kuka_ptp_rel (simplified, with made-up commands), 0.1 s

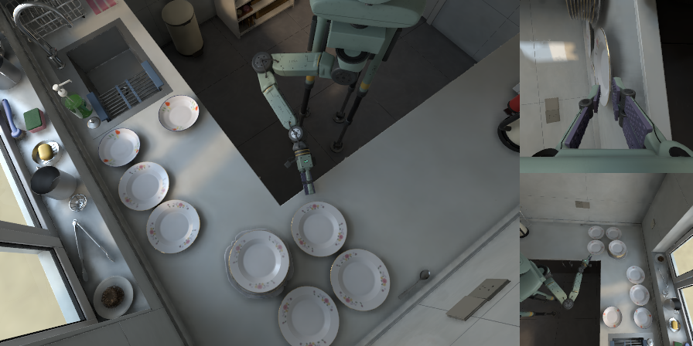R joints 96 81 -107 135 12 -20 -26, 734 -54 847, 89 37 -26, -24 -10 -96, 19. Torso joints 603. Base. Camera 1091 -139 2053, -31 -11 -95, -21 98 -5

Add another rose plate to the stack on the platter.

PTP_REL {A1 -2.11, A2 -1.90, A3 -0.12, A4 -2.06, A5 -1.14, A6 -0.43, A7 -0.38}
